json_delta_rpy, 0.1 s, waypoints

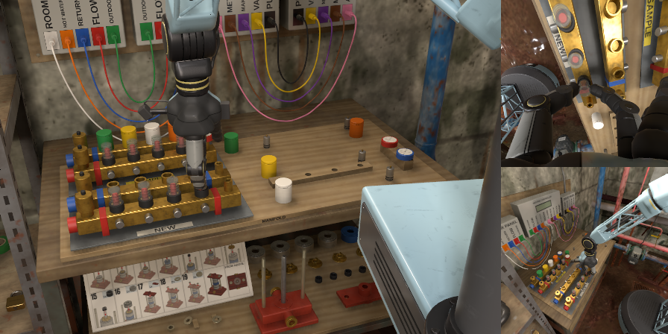R 605 424 113, 5 0 -100, 99 -9 5, 16, tips 0 -21 175, 30 126 156, 0 19 177, -30 126 156. Camera -328 396 630, 88 -7 -48, -9 -100 -2

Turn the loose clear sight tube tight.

{"arm": {"position": {"x": 0.7, "y": 0.0, "z": 0.7}, "rotation": {"roll": -0.2, "pitch": -0.2, "yaw": -42.9}, "grip": 0.01, "thumb": {"thumb_x": 0.0, "thumb_y": 10.9, "thumb_z": -4.1}, "index": {"index_x": 0.0, "index_y": 0.1, "index_z": -0.1}, "middle": {"middle_x": 0.0, "middle_y": -13.5, "middle_z": -5.0}, "ring": {"ring_x": 0.0, "ring_y": 1.3, "ring_z": -1.3}}}
